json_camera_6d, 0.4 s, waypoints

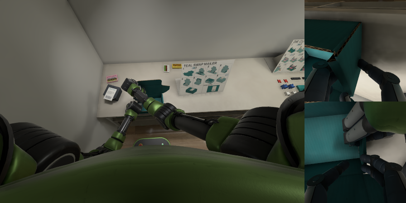R -99 -27 971, -6 36 93, -100 4 -8, 22, tips 0 -21 146, 12 18 146, -12 19 146. L -119 34 1008, 28 -6 96, -96 5 28, 4, tips 0 12 144, 12 -10 144, -12 -10 144. Base. Camera 978, 0 -39 -92
{"right": {"position": [-0.099, -0.027, 0.971], "rotation": [0.064, 0.933, -0.355, -0.996, 0.037, -0.081], "gripper": 0.022, "thumb": [0.000, -0.021, 0.146], "index": [0.012, 0.018, 0.146], "middle": [-0.012, 0.019, 0.146]}, "left": {"position": [-0.119, 0.034, 1.008], "rotation": [0.062, 0.997, 0.043, -0.958, 0.047, 0.284], "gripper": 0.004, "thumb": [0.000, 0.012, 0.144], "index": [0.012, -0.010, 0.144], "middle": [-0.012, -0.010, 0.144]}, "base": [0.000, 0.000, 0.000]}

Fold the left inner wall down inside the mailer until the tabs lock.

{"right": {"position": [-0.098, -0.024, 0.976], "rotation": [0.064, 0.933, -0.355, -0.996, 0.040, -0.076], "gripper": 0.027, "thumb": [0.000, -0.020, 0.146], "index": [0.012, 0.024, 0.148], "middle": [-0.012, 0.022, 0.147]}, "left": {"position": [-0.120, 0.040, 1.009], "rotation": [0.059, 0.998, 0.036, -0.958, 0.047, 0.284], "gripper": 0.000, "thumb": [0.000, -0.007, 0.135], "index": [0.012, 0.004, 0.137], "middle": [-0.012, 0.007, 0.135]}, "base": [0.000, 0.000, 0.000]}
